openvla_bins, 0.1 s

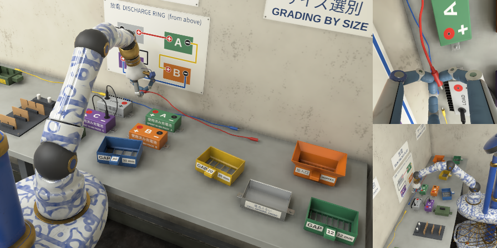R -179 -131 1564, 18 73 66, -91 38 -17, 7, tips 0 -10 130, 13 8 131, -8 0 129. Base. Camera 1690, 6 -84 -54

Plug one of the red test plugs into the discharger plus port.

123 124 124 131 127 107 0 128 128 128 128 128 128 128 129 128 128 128 128
